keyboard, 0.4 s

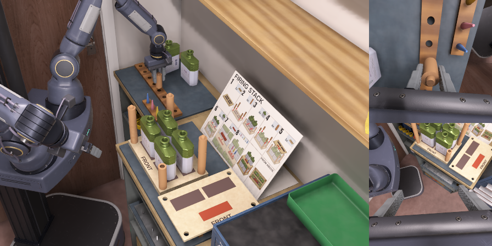R -275 860 848, 21 84 50, 93 0 -38, 110. L -99 1195 1608, 0 100 0, -89 0 -46, 29. Base. Camera 1300, 1 67 74, 100 -1 0

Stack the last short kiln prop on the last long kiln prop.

L> d5 r61 s71 x5
